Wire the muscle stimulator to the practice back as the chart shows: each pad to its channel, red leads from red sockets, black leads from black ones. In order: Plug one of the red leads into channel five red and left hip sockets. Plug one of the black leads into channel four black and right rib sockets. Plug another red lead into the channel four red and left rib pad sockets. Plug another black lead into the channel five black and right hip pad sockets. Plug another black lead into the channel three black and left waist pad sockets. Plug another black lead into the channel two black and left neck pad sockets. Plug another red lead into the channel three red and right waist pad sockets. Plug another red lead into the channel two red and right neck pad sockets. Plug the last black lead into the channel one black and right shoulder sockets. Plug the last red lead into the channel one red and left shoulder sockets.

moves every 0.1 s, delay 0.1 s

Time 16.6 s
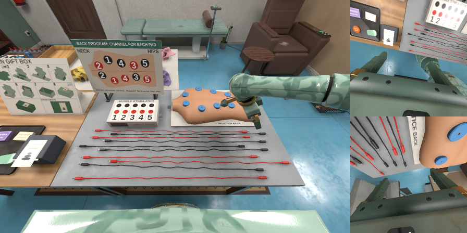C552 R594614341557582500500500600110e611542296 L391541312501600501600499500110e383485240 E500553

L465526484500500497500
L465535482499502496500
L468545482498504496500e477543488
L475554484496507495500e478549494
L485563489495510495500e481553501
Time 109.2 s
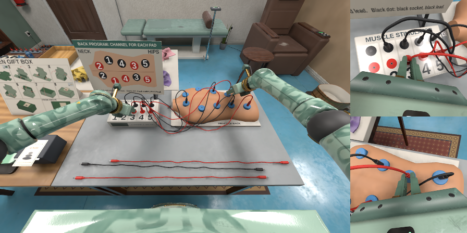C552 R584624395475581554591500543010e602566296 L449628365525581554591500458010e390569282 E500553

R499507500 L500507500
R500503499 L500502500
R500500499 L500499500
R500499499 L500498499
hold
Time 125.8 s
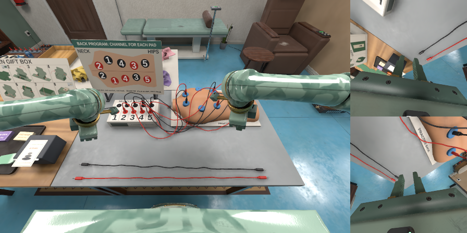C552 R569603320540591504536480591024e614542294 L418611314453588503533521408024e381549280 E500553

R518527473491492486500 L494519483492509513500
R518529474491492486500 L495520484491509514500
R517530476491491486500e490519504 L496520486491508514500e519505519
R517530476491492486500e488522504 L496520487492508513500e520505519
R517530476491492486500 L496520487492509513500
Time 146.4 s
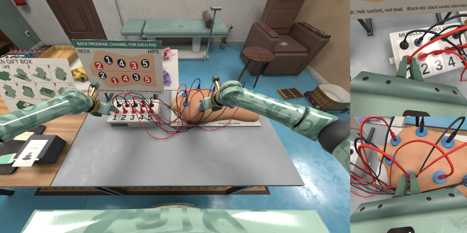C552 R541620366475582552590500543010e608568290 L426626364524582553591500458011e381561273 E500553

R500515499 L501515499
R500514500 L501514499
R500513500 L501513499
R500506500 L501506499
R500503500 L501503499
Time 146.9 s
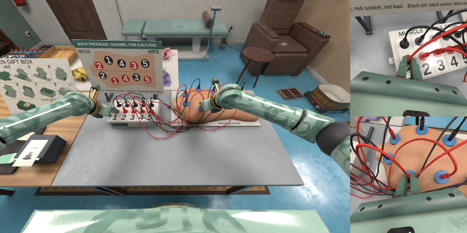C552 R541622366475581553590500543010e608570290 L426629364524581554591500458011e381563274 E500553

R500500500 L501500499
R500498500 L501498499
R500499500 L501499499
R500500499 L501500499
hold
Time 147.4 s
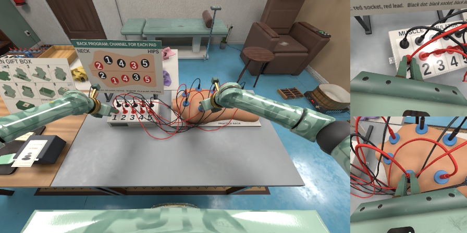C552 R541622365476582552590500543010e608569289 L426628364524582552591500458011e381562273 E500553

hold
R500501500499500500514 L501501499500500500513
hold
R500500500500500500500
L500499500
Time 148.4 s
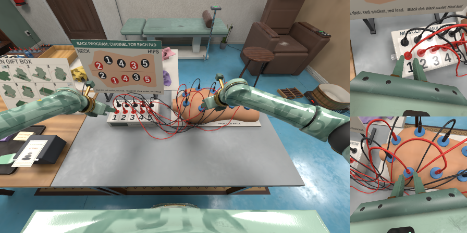C552 R543613361476582552590500543024e612566288 L424619359524582552591500458024e378559270 E500553

R510452475 L490452475
R508457475500500500526e519474492 L492457475499500499527
R506464475 L495465476
R503475479499500500500 L498475480
R501484485 L499483486
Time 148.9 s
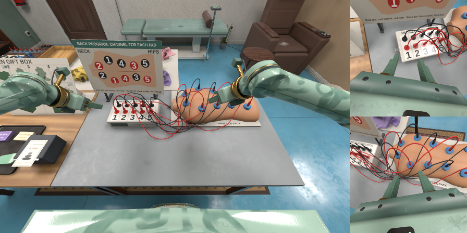C552 R547591348476581553591500543050e622554283 L420598346524582552591500458051e369546257 E500553

R500491492 L500490492
L500496496
R499499499
hold
L500500500
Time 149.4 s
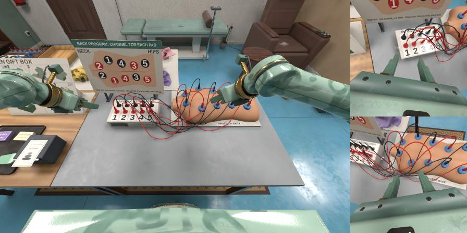C552 R547588344475582552590500543050e624552282 L420594343524582552591499458051e368543253 E500553

hold
hold
hold
hold
hold
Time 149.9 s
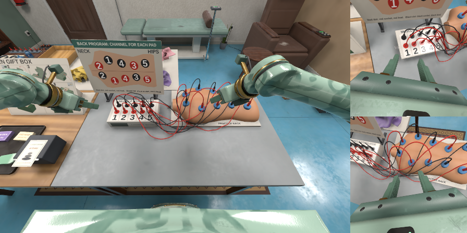C552 R547588345475582552590500543050e623552283 L420594343524582552591499458051e368543253 E500553

hold
hold
hold
hold
hold
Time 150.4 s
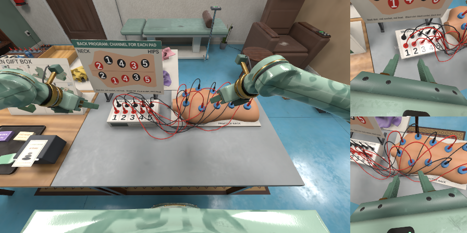C552 R547588345475582552590500543050e623552283 L420594343524582552591499458051e368543253 E500553

done
